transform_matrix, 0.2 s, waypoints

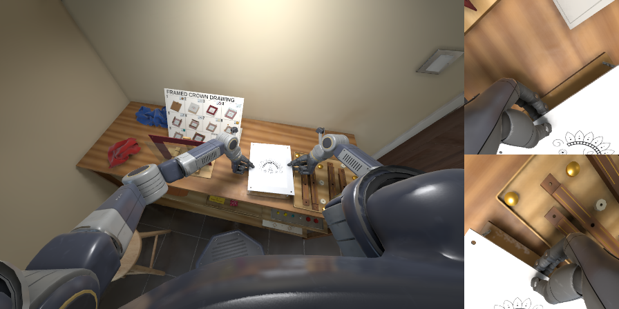R 393 -384 880, 26 72 -64, -22 -60 -77, 1, tips 16 38 124, 24 54 127, 6 53 126, -10 43 56, -22 42 50. L 433 -190 876, -29 -79 -54, -20 -50 84, 0, tips 15 -39 124, 23 -55 125, 6 -54 126, -10 -42 56, -22 -42 51. Base. Head -13 57. Camera 101 -18 1557, 52 -12 -84, -22 -97 0
right matrix: 0.938 -0.225 0.264 0.393 -0.347 -0.596 0.724 -0.384 -0.005 -0.771 -0.637 0.880; gripper: 0.001; thumb: 0.016 0.038 0.124; index: 0.024 0.054 0.127; middle: 0.006 0.053 0.126; ring: -0.010 0.043 0.056; little: -0.022 0.042 0.050
left matrix: 0.936 -0.195 -0.293 0.433 -0.352 -0.504 -0.788 -0.190 0.006 0.841 -0.541 0.876; gripper: 0.000; thumb: 0.015 -0.039 0.124; index: 0.023 -0.055 0.125; middle: 0.006 -0.054 0.126; ring: -0.010 -0.042 0.056; little: -0.022 -0.042 0.051
base: 0.000 0.000 0.000
head: -0.227 1.000

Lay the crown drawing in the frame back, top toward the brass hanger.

right matrix: 0.938 -0.227 0.262 0.393 -0.347 -0.602 0.719 -0.384 -0.006 -0.766 -0.643 0.880; gripper: 0.000; thumb: 0.017 0.050 0.120; index: 0.021 0.042 0.123; middle: 0.006 0.046 0.121; ring: -0.011 0.043 0.055
left matrix: 0.937 -0.195 -0.290 0.433 -0.349 -0.506 -0.788 -0.190 0.006 0.840 -0.543 0.877; thumb: 0.016 -0.050 0.120; index: 0.022 -0.049 0.123; middle: 0.006 -0.046 0.122; ring: -0.010 -0.043 0.055; little: -0.021 -0.041 0.052
head: -0.225 0.999
